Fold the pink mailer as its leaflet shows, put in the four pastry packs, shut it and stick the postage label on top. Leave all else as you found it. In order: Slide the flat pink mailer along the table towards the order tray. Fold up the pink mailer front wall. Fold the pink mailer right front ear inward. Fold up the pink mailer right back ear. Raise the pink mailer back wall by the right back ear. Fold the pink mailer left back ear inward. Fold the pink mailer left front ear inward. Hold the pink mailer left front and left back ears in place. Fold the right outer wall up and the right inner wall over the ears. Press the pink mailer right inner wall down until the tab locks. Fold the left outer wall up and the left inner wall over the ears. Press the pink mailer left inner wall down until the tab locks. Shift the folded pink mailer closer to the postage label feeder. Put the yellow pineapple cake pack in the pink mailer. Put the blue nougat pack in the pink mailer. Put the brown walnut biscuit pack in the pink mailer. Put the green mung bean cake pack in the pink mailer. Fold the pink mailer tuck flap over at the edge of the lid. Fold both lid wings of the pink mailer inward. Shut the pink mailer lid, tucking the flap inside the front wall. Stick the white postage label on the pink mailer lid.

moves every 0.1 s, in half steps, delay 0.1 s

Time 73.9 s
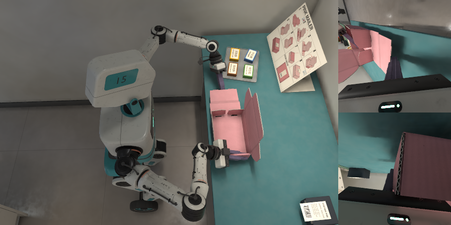C562 R577850370586551506497492600009e509782299 L558854462519571432481571568000e475805529

R496540510492500500500e520516529 L498478449493524499500
R499548513492498500500e520520532 L500478462494520500500
R499542510492498500500e517522529 L499482466494516500500
R499528501e509512517 L501488482496508499500
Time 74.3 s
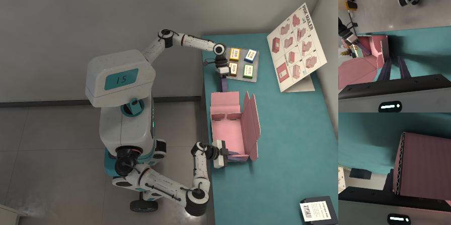C562 R577858371585553501498500600009e513784305 L558850453508568427492574567025e482806525

R499522499e506520511
Re506518511 L501502499
hold
hold
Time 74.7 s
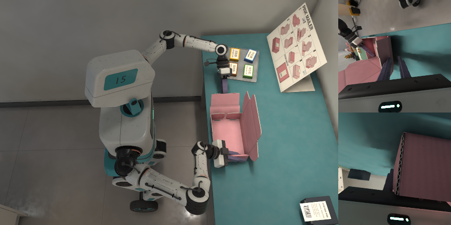C562 R577858371585553501498501600009e513784305 L558849452507567426494574566025e482806524

hold
hold
L501494482497508500540
L501486463494514500540
